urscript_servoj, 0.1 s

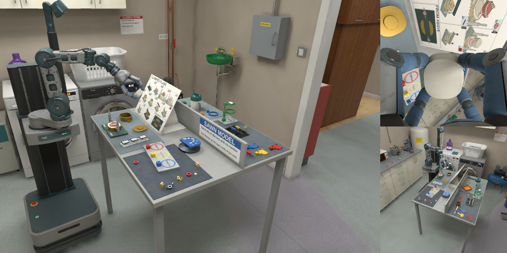R joints -34 -40 -11 112 15 34 27, 387 503 1140, 38 59 -71, 68 34 65, 70, tips 0 -45 157, 44 0 157, 0 44 157, -45 0 157. Torso joints 570. Base. Camera 1830 -100 1667, -74 51 -44, 55 83 3
servoj([-0.5995, -0.7053, -0.1965, 1.9621, 0.2638, 0.6003, 0.4635])
rq_move(144)
set_thumb([0.000, -0.045, 0.157])
set_index([0.044, 0.000, 0.157])
set_middle([0.000, 0.044, 0.157])
set_ring([-0.045, 0.000, 0.157])
set_torso([0.570])
set_base([0.000, 0.000, 0.0000])

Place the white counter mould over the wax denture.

servoj([-0.6005, -0.7076, -0.2106, 1.9466, 0.2627, 0.7327, 0.4375])
rq_move(167)
set_thumb([0.000, -0.034, 0.155])
set_index([0.025, -0.001, 0.151])
set_middle([-0.001, 0.026, 0.151])
set_ring([-0.026, -0.001, 0.151])
set_base([0.000, 0.000, -0.0003])
